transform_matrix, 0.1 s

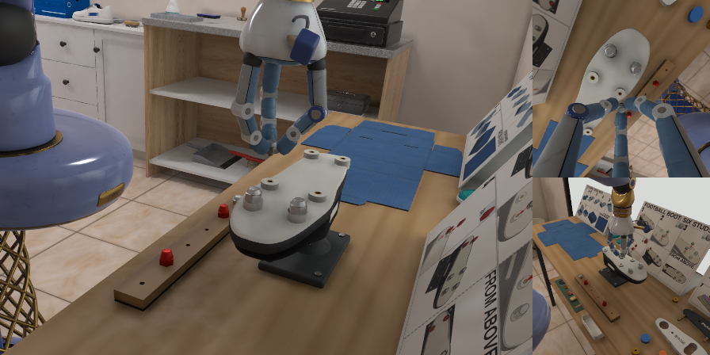R 515 -33 187, -2 0 -100, -100 -6 2, 12, tips 0 -13 146, 12 7 146, -13 7 146. Base. Camera 703 -518 356, -34 86 -38, 91 40 8
matrix: 0.061 -0.998 -0.015 0.515 -0.998 -0.061 -0.002 -0.033 0.001 0.016 -1.000 0.187; gripper: 0.012; thumb: 0.000 -0.013 0.146; index: 0.012 0.007 0.146; middle: -0.013 0.007 0.146
base: 0.000 0.000 0.000

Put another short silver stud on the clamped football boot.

matrix: 0.060 -0.998 -0.010 0.517 -0.998 -0.060 -0.001 -0.033 0.001 0.010 -1.000 0.185; gripper: 0.000; thumb: 0.000 -0.010 0.144; index: 0.006 0.004 0.144; middle: -0.008 0.005 0.143
